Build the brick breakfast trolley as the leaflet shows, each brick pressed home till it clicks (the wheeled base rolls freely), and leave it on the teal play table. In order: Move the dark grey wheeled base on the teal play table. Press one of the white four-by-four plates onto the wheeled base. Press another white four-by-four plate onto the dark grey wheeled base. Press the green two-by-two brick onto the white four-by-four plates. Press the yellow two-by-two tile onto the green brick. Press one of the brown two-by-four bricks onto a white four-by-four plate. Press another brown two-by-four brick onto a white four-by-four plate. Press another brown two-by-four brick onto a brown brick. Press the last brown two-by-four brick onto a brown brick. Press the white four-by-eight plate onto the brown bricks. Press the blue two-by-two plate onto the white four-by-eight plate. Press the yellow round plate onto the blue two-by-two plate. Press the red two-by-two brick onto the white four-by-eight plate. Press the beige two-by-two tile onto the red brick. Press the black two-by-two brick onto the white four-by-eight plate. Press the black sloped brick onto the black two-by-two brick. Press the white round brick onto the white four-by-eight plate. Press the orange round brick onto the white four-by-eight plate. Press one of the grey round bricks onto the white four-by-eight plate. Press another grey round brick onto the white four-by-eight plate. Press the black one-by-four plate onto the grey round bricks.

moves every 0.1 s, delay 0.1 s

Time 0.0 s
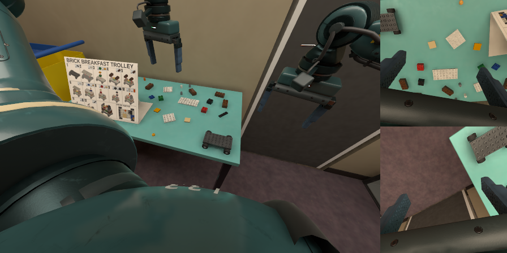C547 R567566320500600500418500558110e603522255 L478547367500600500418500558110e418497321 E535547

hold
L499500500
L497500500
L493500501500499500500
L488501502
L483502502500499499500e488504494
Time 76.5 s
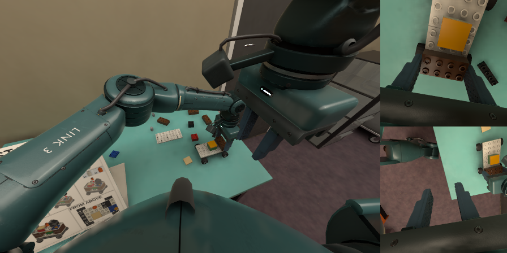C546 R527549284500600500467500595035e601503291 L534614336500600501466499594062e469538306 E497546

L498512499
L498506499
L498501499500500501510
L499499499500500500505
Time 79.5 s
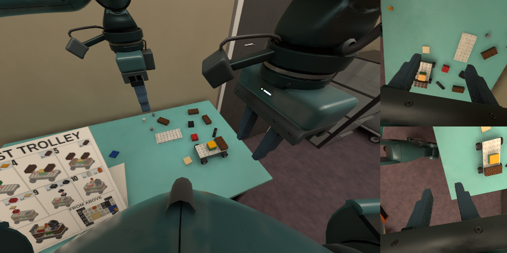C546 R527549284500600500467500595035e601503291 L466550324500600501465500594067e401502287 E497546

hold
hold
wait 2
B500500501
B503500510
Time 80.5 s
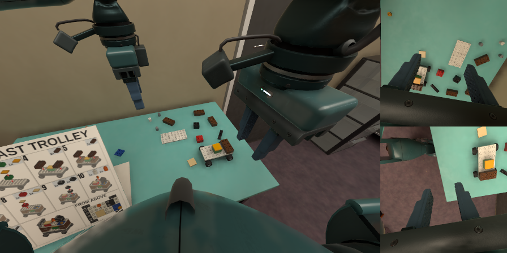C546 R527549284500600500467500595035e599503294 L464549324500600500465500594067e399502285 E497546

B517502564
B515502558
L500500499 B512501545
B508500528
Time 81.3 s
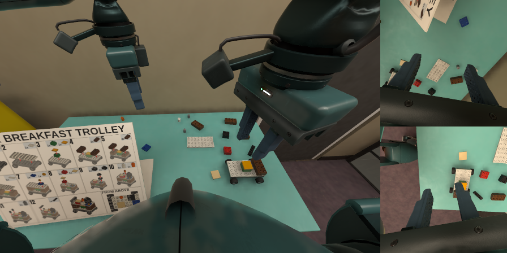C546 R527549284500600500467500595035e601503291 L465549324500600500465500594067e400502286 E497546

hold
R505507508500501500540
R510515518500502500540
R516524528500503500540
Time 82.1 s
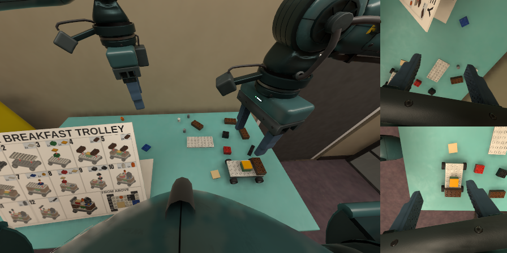C546 R536563301500600500473500596077e611518290 L465549324500600500465500594067e400502286 E497546

R522532538501504499500e511519495
R522532539501504500500e508517496
R522532538500504500500
R521532538501504500500
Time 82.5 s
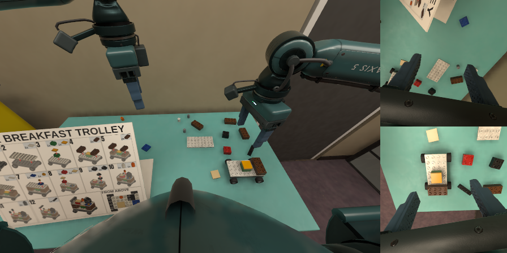C546 R544575315500600500478500598079e614524288 L465549324500600500465500594067e400502286 E497546

R521532539501504500500
R521532539501504500500
R521532539501503500500
R521532539501503500500
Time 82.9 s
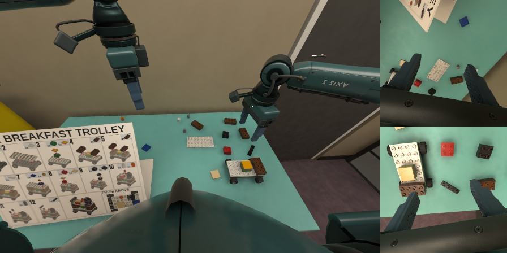C546 R553589331500600500484500599079e615531288 L465549324500600500465500594067e400502286 E497546

R521532539501504500500
R521531538501504500500
R520530536501504500500
R517527532501503500500e489509512
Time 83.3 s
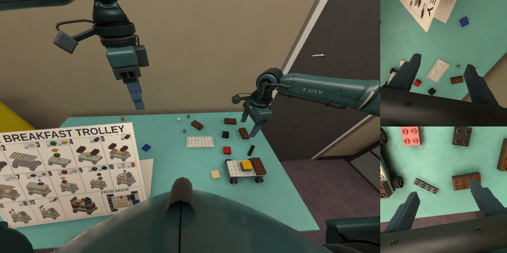C546 R563604349500600500489500599079e611538293 L465549324500600500465500594067e400502286 E497546

R513524526501502500500e488506512
R508520517e492507507
R503516508
R500509503
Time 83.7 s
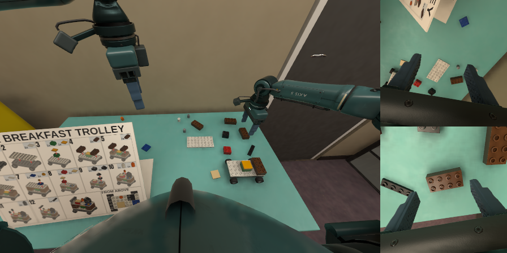C546 R569614358500600500492500600079e608541297 L465549324500600500465500594067e400502286 E497546

R500503501500501500500
R500500500
R500500500500500500500
R500501500
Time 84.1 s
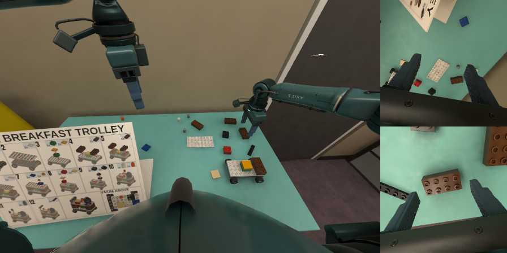C546 R568615358500600500493500600079e607541297 L465549324500600500465500594067e400502286 E497546

R499507499
R499513498
R499516498
R500515499
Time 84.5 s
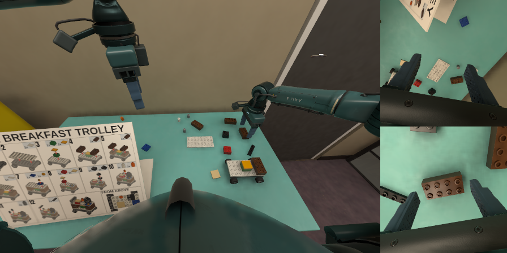C546 R568620358500600500492500600079e607543297 L465549324500600500465500594067e400502286 E497546

R500512500
R500508500
hold
R500501500
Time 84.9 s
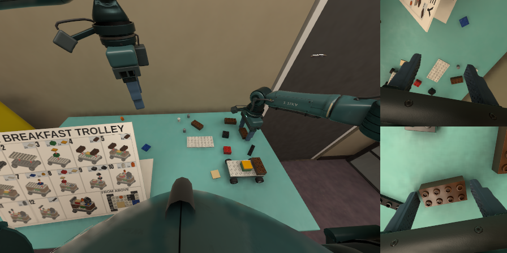C546 R568623358500600500492500600079e606545297 L465549324500600500465500594067e400502286 E497546

R500500500500500500460
R500500500500500500460
R500500500500500500460
R500500500500500500460
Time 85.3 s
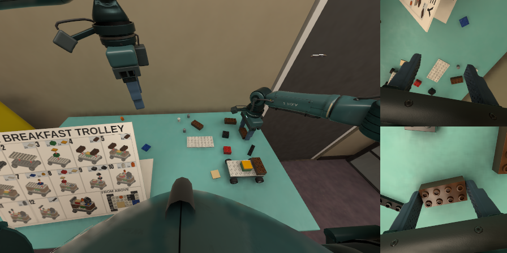C546 R568623358500600500492500600064e606545297 L465549324500600500465500594067e400502286 E497546

R500500500500500500490
R500500500500500500490
R500500500500500500490
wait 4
R500488500
R499474499
R497463495
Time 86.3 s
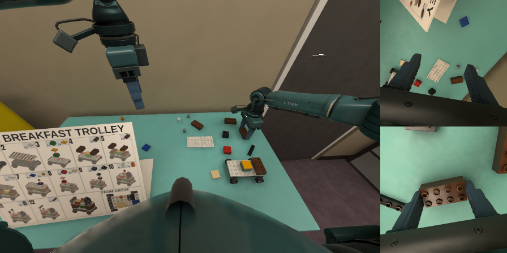C546 R568620358500600500492500600063e607543297 L465549324500600500465500594067e400502286 E497546

R494460489
R488463479500501500500
R482471468
R478483461e510488489
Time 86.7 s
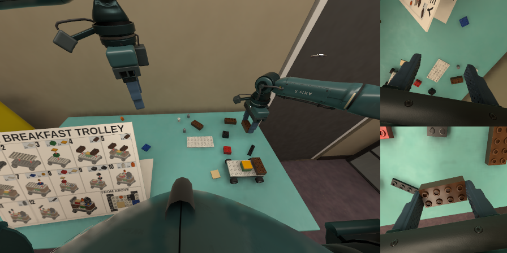C546 R564604351500600501493499600063e612537292 L465549324500600500465500594067e400502286 E497546

R477491458e508492491
R476497456499501500500
R476499456
R476501456
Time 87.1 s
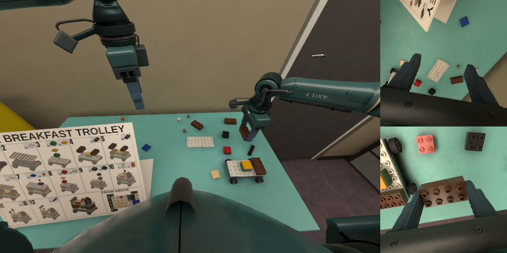C546 R555601333500600501494499600063e615535289 L465549324500600500465500594067e400502286 E497546

R476502457
R476505458
R478508461499501500500
R483513469
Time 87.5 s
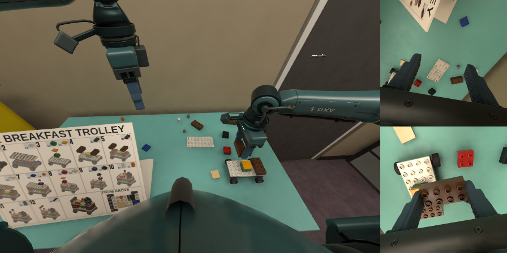C546 R546602317500600501494499600063e615536289 L465549324500600500465500594067e400502286 E497546

R488517478e494504507
R493518487
R497515495
R499509499
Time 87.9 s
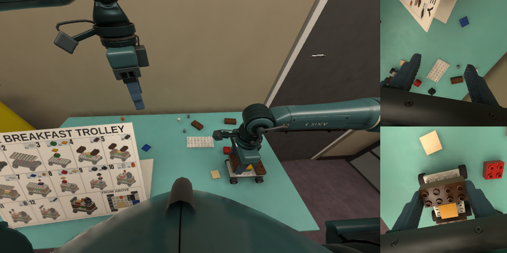C546 R540609307500600500495500600063e612539292 L465549324500600500465500594067e400502286 E497546

hold
hold
hold
R501503501
R501506501500501501500
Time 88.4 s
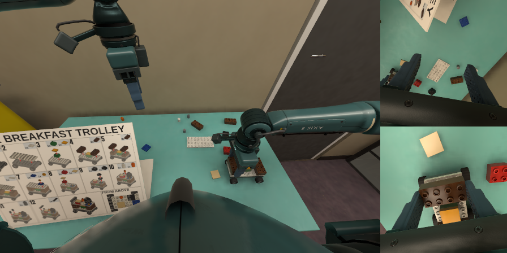C546 R540611307500600500495500600063e612539293 L465549324500600500465500594067e400502286 E497546

R501505501
R500502500
hold
hold
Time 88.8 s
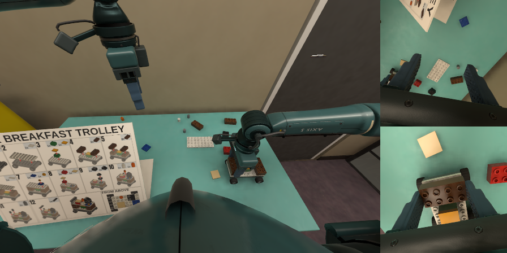C546 R540613307499600500496500600063e612540292 L465549324500600500465500594067e400502286 E497546

hold
R500502500
R500504500
R500506500
R500508500
